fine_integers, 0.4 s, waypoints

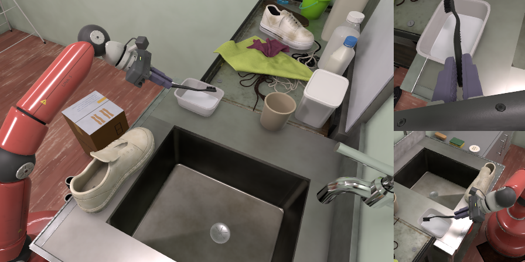R 637 217 98, 75 -22 -62, -28 -96 0, 9. Camera 517 -351 594, 23 58 -78, 94 -33 3
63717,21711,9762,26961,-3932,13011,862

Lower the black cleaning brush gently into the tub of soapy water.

64226,21575,8383,27873,-4040,11315,28
